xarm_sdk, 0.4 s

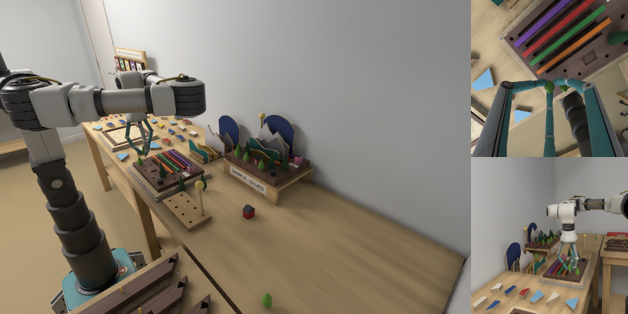R 329 -40 84, 1 -1 -100, -92 -39 -1, 16, tips 0 -13 199, 12 7 199, -14 9 199. Base. Camera 31 -996 554, 56 67 -48, 76 -65 -2
arm.set_servo_cartesian([328.8, -40.5, 84.0, -179.5, -0.6, -66.9])
arm.set_gripper_position(76)
arm.move_thumb(0.0, -12.7, 198.6)
arm.move_index(11.7, 7.2, 199.2)
arm.move_middle(-13.8, 8.6, 198.8)
base.move(0.0, 0.0, 0.0)

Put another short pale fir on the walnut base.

arm.set_servo_cartesian([323.3, -35.4, 72.9, -179.7, 0.0, -67.0])
arm.set_gripper_position(3)
arm.move_thumb(0.0, 2.7, 193.3)
arm.move_index(-9.4, -5.4, 189.8)
arm.move_middle(6.0, -3.1, 190.3)
base.move(0.0, -0.2, 0.0)
